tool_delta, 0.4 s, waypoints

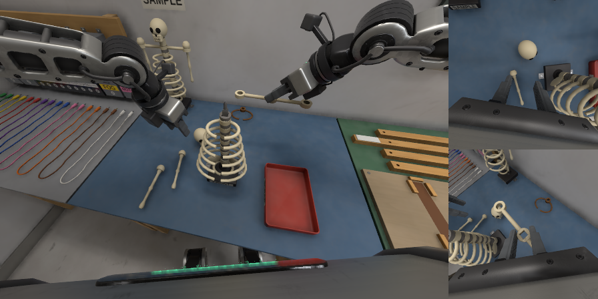R 133 233 362, -46 77 45, 70 0 71, 26. L -134 313 315, 14 96 23, 86 0 -51, 45. Base. Head -4 53. Camera 471, 0 80 60, 100 0 0

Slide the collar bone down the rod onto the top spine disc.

R562372461504500497474 L483448566508475456500 B500500500 E500500
